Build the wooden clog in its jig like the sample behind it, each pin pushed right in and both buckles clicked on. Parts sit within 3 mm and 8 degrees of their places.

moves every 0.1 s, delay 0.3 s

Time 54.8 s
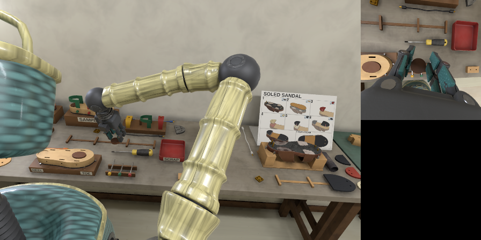C532 R439655452512592538596499474038e543559409

R446510499e449505515
R446511499e449507513
R447510499e449508511
R447509499e450510509
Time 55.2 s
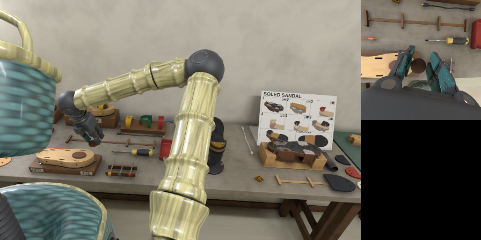C532 R415659450512592538596499474038e519561416

R447510499e450511507
R447510499e450512505
R447510499e451514503
R452509499e456514501
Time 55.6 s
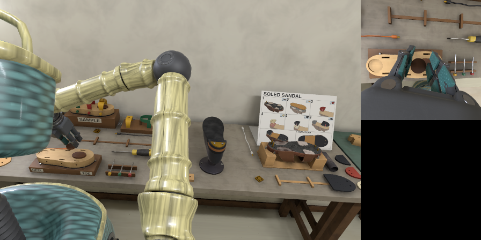C532 R391664449512592538596499474038e496565420

R459508499e462512499
R471505500e473509499
R481503500
R492501500
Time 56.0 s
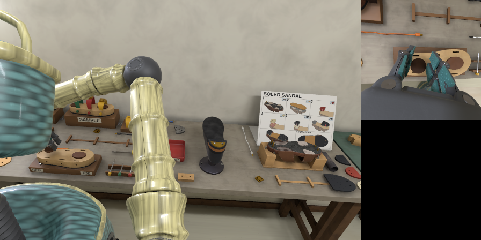C532 R368669447512592538596499474038e475571419

hold
hold
R500500500
hold
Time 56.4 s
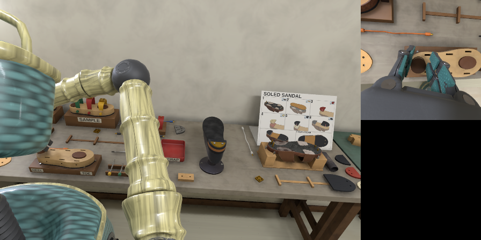C532 R365669447511592539597499474038e470573419

R500500500
hold
hold
hold
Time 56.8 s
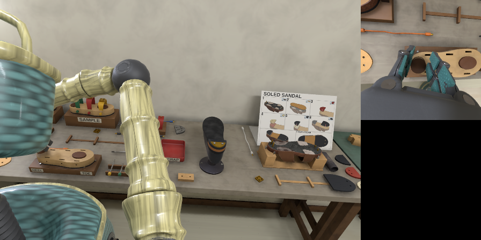C532 R365669448511592539597499474038e470573419

hold
hold
hold
R501500499
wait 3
R500504501
R501508502
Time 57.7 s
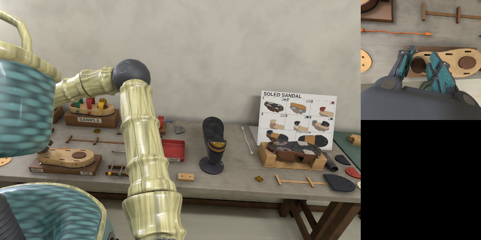C532 R365669447511592539597499474038e471573419

R501509502
R500507501
R500506500
R500506499
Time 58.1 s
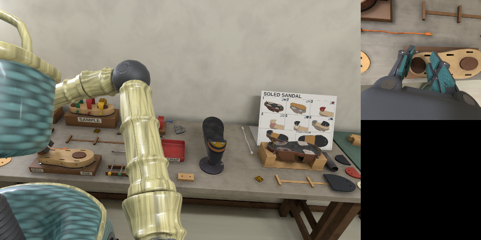C532 R365672448511592539597499474038e470574419

hold
R500501500
hold
hold
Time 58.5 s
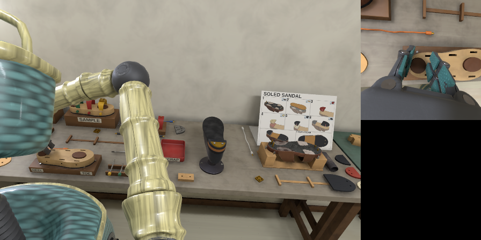C532 R365674448511592539597499474038e470574419

hold
R500501500500500500513
hold
hold
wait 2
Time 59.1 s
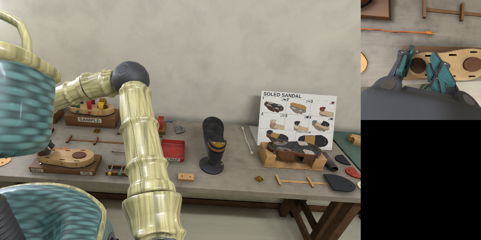C532 R365674448511592538597499474052e470575420

hold
R501492499e505498500
R505485500e510495500
R518487513501498500500e521494502
R531494527501497500496e532497505
R538498535500496500500e537500506
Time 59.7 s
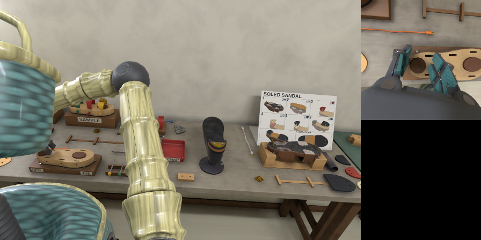C532 R366672448511592539597499474051e472574420

R539499537500496500500e539502506
R539499536501496500500e538503505
R539499536501496500500e537502503
R540498537501497500500e535503502
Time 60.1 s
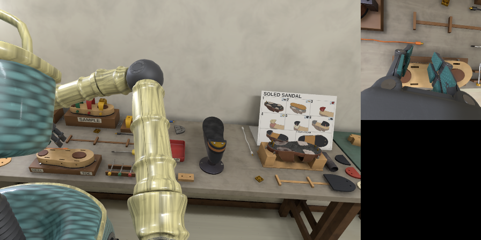C532 R379669460509591540598499479047e487573423

R540498537501497500500e534505502
R540499537501496500500e533506501
R539499537501496500500e532506500
R540498537501496499500e530507500
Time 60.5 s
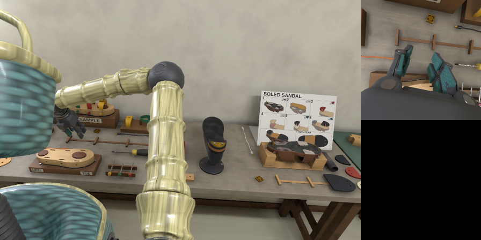C532 R396669477507591541599500484047e503575424

R539498536501496499500e529508500
R539499536501496500500e528509499
R540499537501496500500e526509499
R540499536501496500500e524510499
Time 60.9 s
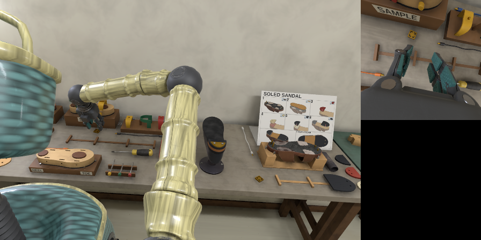C532 R415668497504590542600500492047e517578425

R538499535501497500500e522510499
R534500532501497500500e518512500
R529502528501497500500
R521505520
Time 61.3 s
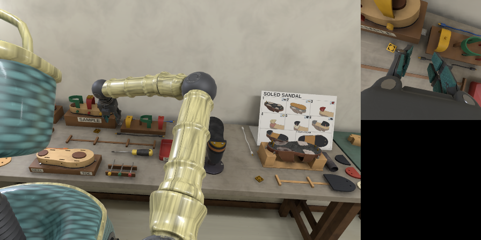C532 R430668511501590543600500497047e528583425

R513506511500499500500
R505505504
R501502501
hold
